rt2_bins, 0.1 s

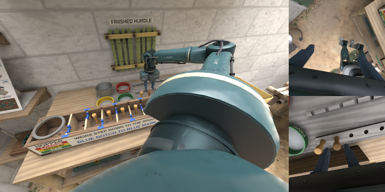R 326 -559 121, -1 0 -100, -67 -74 1, 36. L 347 316 466, 0 0 -100, 0 -100 0, 110. Base. Head -59 42. Camera 72 -72 541, 38 -64 -67, -86 -51 0

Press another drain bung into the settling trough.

0 128 128 128 128 128 128 172 128 128 128 128 128 128 0 128 128 128 128 128
